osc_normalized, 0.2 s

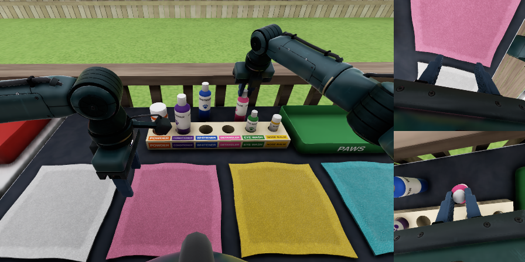R 698 -168 139, 37 3 -93, 9 -100 0, 21. L 355 142 129, 0 0 -100, -100 0 0, 60. Base. Head 0 42. Camera 113 0 481, 74 0 -67, 0 -100 0

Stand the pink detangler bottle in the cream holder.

[0.001, -0.001, 0.019, 0.000, 0.000, 0.000, 0.71, 0.000, 0.000, 0.000, 0.000, 0.000, 0.000, -0.10, 0.000, 0.000, 0.000, 0.000, 0.000]
